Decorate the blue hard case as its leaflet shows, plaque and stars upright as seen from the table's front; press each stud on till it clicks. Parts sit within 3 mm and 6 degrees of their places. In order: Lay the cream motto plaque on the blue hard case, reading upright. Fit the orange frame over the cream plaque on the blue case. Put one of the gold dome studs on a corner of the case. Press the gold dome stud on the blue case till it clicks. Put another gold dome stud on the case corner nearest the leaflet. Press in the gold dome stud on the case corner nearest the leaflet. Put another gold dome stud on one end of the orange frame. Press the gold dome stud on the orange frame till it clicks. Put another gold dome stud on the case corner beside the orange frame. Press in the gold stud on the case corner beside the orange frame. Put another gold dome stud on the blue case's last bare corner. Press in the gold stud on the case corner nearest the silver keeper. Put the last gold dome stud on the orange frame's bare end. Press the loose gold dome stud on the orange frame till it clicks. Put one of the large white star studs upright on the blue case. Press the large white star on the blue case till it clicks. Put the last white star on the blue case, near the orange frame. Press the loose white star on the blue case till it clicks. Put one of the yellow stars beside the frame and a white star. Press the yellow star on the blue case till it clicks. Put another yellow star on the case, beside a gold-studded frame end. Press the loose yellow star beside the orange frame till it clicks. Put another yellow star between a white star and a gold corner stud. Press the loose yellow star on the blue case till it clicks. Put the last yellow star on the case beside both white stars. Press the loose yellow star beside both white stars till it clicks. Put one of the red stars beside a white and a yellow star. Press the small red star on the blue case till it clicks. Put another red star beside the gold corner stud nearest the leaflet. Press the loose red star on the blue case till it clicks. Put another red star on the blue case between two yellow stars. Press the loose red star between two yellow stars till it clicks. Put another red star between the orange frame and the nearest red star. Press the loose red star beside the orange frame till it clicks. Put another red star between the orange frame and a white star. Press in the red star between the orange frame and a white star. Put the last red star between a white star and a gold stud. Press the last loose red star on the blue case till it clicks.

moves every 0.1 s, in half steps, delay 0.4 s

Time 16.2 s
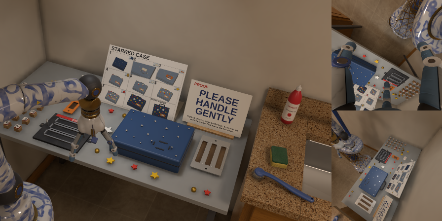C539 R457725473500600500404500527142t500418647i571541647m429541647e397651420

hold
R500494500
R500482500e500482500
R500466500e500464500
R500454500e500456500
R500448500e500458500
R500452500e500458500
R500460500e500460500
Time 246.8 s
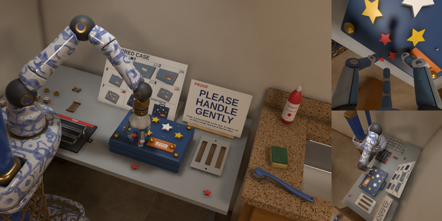C539 R494770533498600496598501479041t500473647i527516649m477513647e436660564

R497538470503420500500
R498544481503420500500
R499548488503424498500
R498556491503430498500
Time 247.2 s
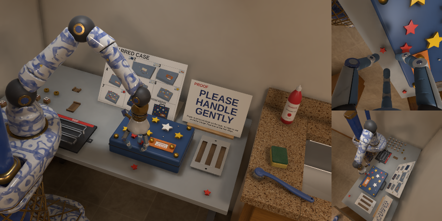C539 R493770523498600498595502532041t500472647i526515648m476514647e438657553

R498560494503442498500
R500550497502466499500
R499534498
R498518501
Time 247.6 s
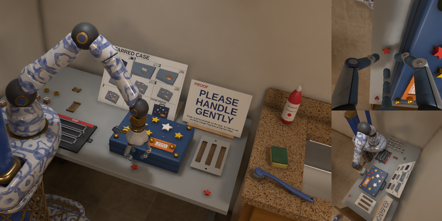C539 R493780518499600499559501581040t500472647i525514647m476514647e443658543

hold
hold
hold
R499510498t500505500i495497500m505497500
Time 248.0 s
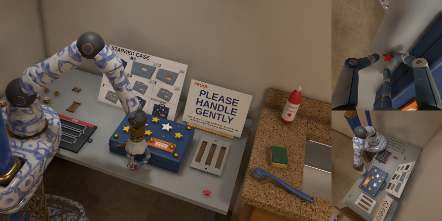C539 R493791517500600500534500594040t500472647i525514647m476514647e448664537

R495518496500502500500
R496518498t500505500i495497500m505497500
R497516500t500505500i495497500m505497500
Rt500505500i495497500m505497500
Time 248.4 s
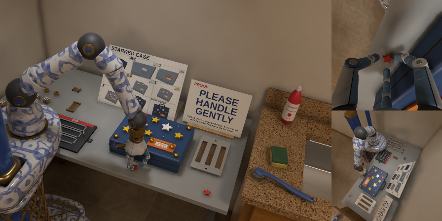C539 R493792517500600500535500594040t500472647i525514647m476514647e449664537

Rt500505500i495497500m505497500
Rt500505500i495497500m506497500
Rt500506500i494497500m506497500
Rt500503498i495497497m505497497
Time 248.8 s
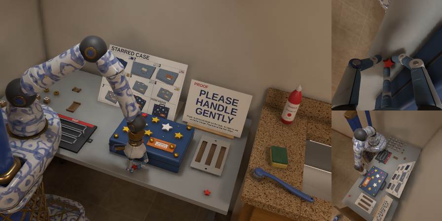C539 R492796517500600500536500593026t500479647i519511647m482510647e450666536

Rt500503497i495497496m505497496
R501498502
R501476502500508500500
R500450503500520500500i496497498m504498498
R500436503500546500500e470468533
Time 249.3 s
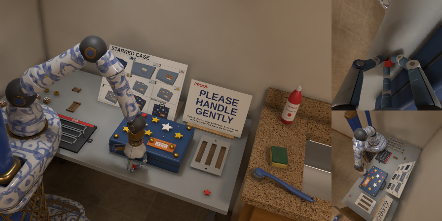C539 R492796517500600500536500593019t500483648i515509648m486509648e450666536

R501430504500568500500
R503432510500578500500
R504438512500582500500
R506446515500582503500
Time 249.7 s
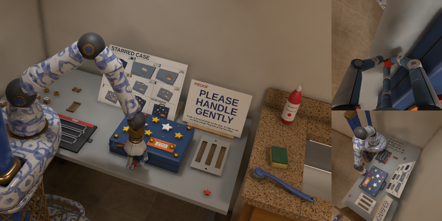C539 R492790517500600500542500591019t500482646i515509646m486508647e448663538

R507452522500580503500
R510460530500580500500
R512468536500580500500
R514480542501580502500e490516550
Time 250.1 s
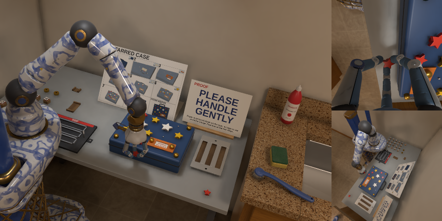C539 R492776519501600500585499553019t500482646i516509646m486508647e440656547

R515492546500580500500
R519498548500582500500
R524500545502582499500
R529500541502580499500
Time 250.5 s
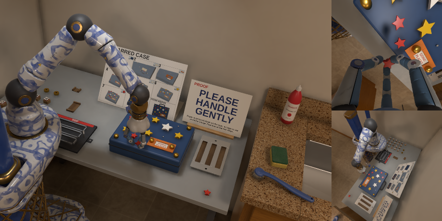C539 R494766526501600500600499494019t500482646i516509646m486508647e436655556

R530500540500580500500
R538500537501582502500
R545500533502580499500
R553500530502580499500e523550523
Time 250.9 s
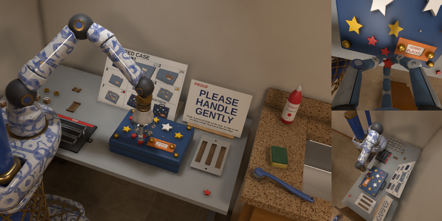C539 R499765536501600500577499436019t500482646i516509646m486508647e435661566

R556504531502580499500e528554517
R556516528502572499500e530554507
R551526521502558499500e531554501
R532532513502532499500
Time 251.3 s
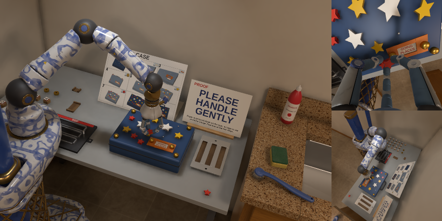C539 R508765544501600500526500403019t500482646i516509646m486508647e438670573

R514532505
R502518499500502497500
hold
hold
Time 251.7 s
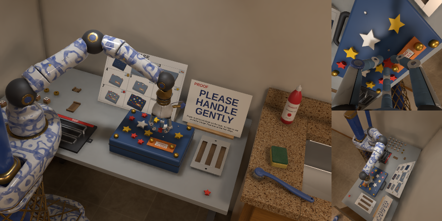C539 R520768550501600500472500404019t500482646i516509646m486508647e445683575

R504502499501500502500
R508504497501502504500
R506506498t500503499i495498498m504497498
R502506499
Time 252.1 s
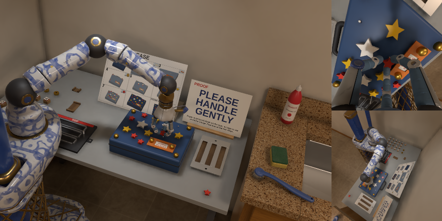C539 R521772551502600500468501405019t500482646i516509646m486508647e446686576

R500506500
R500508500
R500508500
R499506498
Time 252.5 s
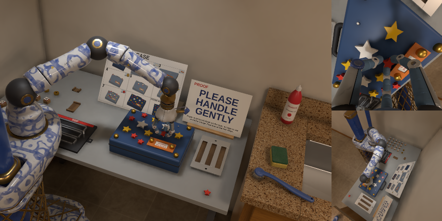C539 R523773550500600500467500406019t500482646i516509646m486508647e448687574

R499504498
R500502500
Rt500504499i496497499
hold
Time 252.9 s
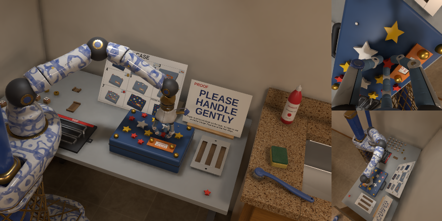C539 R523775550500600500467500406019t500482646i515509646m485508647e448688574

Rt500503499i497498499m503498499
Rt500501499i499499499m501499499
Rt500499500i500500499m499500500
Rt500498500i501501500m499501500
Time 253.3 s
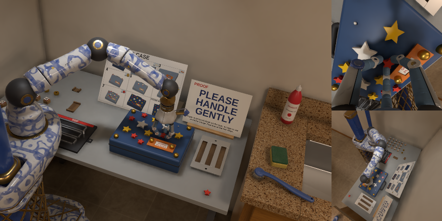C539 R523775550500600500467500406019t500482646i515509646m485508647e449688574

Rt500498500i502501500m498501500
Rt500497500i502502500m498501500
Rt500496500i504502500m496502500
Rt500497500m496503500
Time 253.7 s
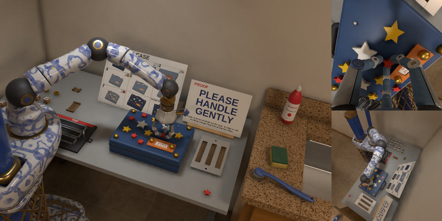C539 R523775550500600500467500406020t500481646i516509647m485508647e449688574

hold
hold
hold
hold
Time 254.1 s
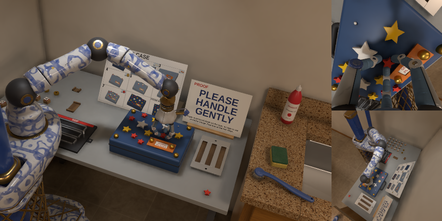C539 R523775550500600500467500406026t500478647i518511647m482509647e449688574

R500498500
R500486500
R503474500
R513476500499500496500
R522484499501500492500
R522496499503500490500
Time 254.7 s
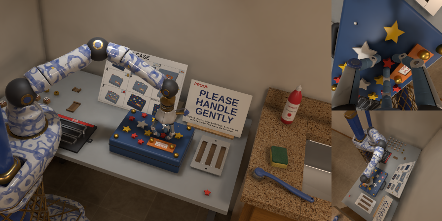C539 R523775550500600500467500406031t500476647i520512647m479512647e449688574

R517504500502500493500
R507512500
R500516500
R497516500
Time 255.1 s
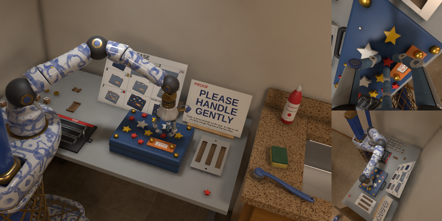C539 R525771550503600501467502406031t500476647i520512647m479512647e448686573

R497518500
R498518501
Rm496503503
Rm495503504
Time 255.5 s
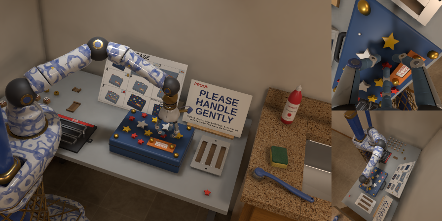C539 R527772550506600502467503406031t500476647i520512647m480511646e449687573

R503512500500500497500m494504505
Rm494504505
Rm493504505
R501510502m493505505
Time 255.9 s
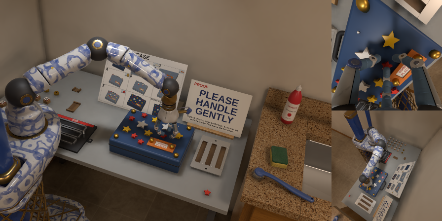C539 R527773550506600501467503406029t500477647i520512647m483510644e449687573

R501490502m492505506
R500468500m492506506
R499452498m495503503
R499450498m502499498e491484502
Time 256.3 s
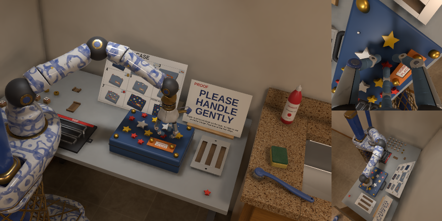C539 R527773550507600501467504406029t500477647i520512647m482510644e449687573

R501460502m504497497e494490502
R501474502m504497497
R499486498
hold
